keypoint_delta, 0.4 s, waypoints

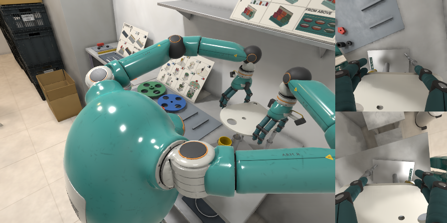R 408 491 507, 0 100 -2, -88 -1 -47, 104, tips 0 -61 145, 12 60 147, -12 60 147. L 332 494 700, -1 100 1, 96 1 27, 104, tips 0 61 145, 12 -60 147, -12 -60 147. Base. Camera 748, 3 62 79, 100 -4 0

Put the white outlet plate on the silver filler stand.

R498504503504500505496500499t500498500i500500500m500498500 L502504493505500498495500498t500501500i500500500m500502500 B500500500
